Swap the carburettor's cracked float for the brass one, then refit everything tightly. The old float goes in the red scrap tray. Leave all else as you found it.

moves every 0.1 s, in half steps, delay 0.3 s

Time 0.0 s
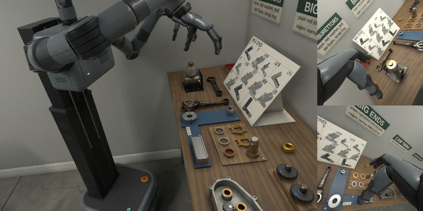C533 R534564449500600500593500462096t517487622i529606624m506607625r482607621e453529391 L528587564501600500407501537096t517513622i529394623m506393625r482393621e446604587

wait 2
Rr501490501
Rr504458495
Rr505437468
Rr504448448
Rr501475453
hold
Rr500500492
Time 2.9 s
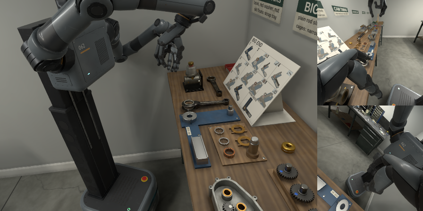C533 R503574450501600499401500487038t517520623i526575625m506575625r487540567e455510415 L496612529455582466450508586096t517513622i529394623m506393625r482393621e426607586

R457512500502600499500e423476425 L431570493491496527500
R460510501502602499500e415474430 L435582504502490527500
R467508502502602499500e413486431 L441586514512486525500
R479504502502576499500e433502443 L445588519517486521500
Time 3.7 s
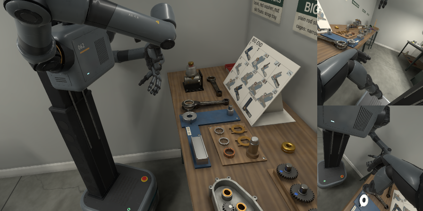C533 R488578450500600499472501596043t516517624i526576625m506577625r487540567e429504385 L466639525431557455445500584096t517513622i529394623m506393625r482393621e399605579

L448582533528492513500
L445580534528494511500
L445578536528498511500
R500500500 L445578536527500509500
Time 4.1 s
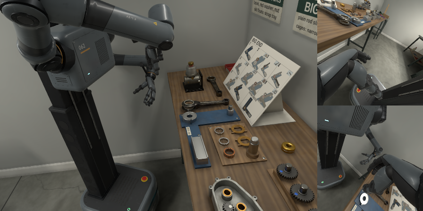C533 R488578450500600500475500597043t516517624i526576625m506577625r487540567e428504384 L456659532428556459440478577096t517513622i529394623m506393625r482393621e392602576

L444578537528500506500
L441576536528502506500
L440574534527504504500
L438574533527506502500
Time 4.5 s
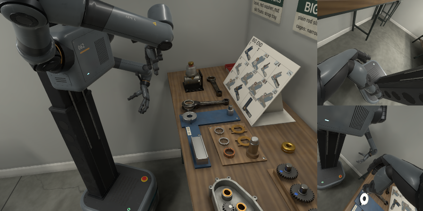C533 R488578450500600500475500597043t516517624i526576625m506577625r487540567e428504384 L444676540424557468440458568096t517513622i529394623m506393625r482393621e388599576

L437574531527508502500
L436574527524512501500
L435576521523516498500
L437578514520520496500
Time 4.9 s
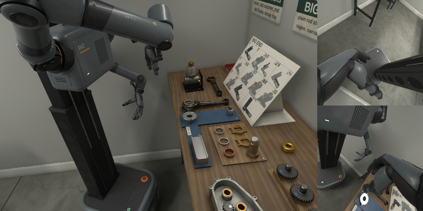C533 R488578450500600500475500597043t516517624i526576625m506577625r487540567e428504384 L431693548421559481443443560096t517513622i529394623m506393625r482393621e385597575

L436580508517524495500
L444576498514526492500
L450570487509528490500
L463558482505524490500
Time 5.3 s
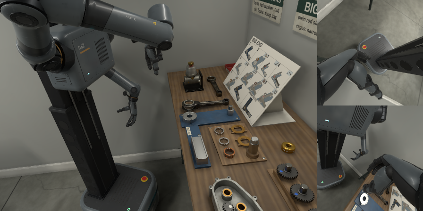C533 R488578450500600500475500597043t516517624i526576625m506577625r487540567e428504384 L417710554420561500449434555096t517513622i529394623m506393625r482393621e385599572

L474544482503520492500
L486528486500512496500
L493512494499506498500
L499502498
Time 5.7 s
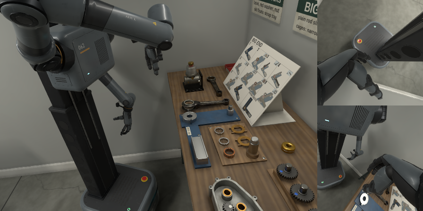C533 R488578450500600500475500597043t516517624i526576625m506577625r487540567e428504384 L407725553426564519456432559096t517513622i529394623m506393625r482393621e386603568

hold
hold
B500500505
B500500518
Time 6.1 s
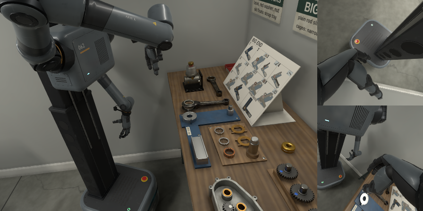C533 R488578450500600500475500597043t516517624i526576625m506577625r487540567e428504384 L405729551428566524459433561096t517513622i529394623m506393625r482393621e387605566

R501500502 B500500536
B500500552
L498500501500498500500 B500500563
R501500504 B500500568
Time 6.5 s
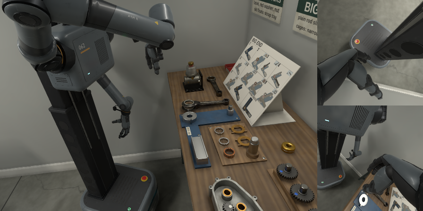C533 R489578452500600500472500596043t516517624i526576625m506577625r487540567e429504384 L403729551428566522457433560096t517513622i529394623m506393625r482393621e386605566

L500500500 B500500567
B500500562
B500500552
B500500538
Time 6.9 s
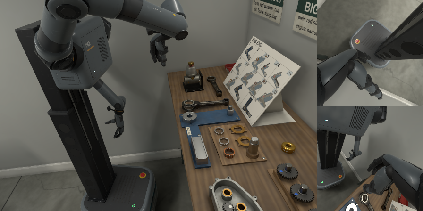C533 R494578471500600500455500589043t516517624i526576625m506577625r487540567e447504392 L391729552425566507446433550096t517513622i529394623m506393625r482393621e372605563

R499500498 B500500520
B503500508
R500500494 L502500499 B510500512
L502500499500502500500 B521500528
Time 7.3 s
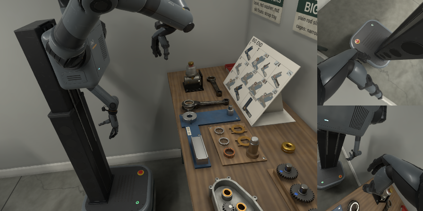C533 R496578486500600500443500582043t516517624i526576625m506577625r487540567e463504402 L383729551425566496439433542096t517513622i529394623m506393625r482393621e361605559

R507502502 B531501545
L503500501500500500500 B541502558
R509502507 B548503567
R504502505 B552503571
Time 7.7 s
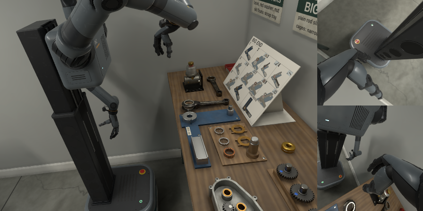C533 R501578490501600500438500579043t517517624i526576625m506577625r487540567e470504404 L385729550425566493437433539096t517513622i529394623m506393625r482393621e362605557

B553504574
B552504572
B549503567
B544503557
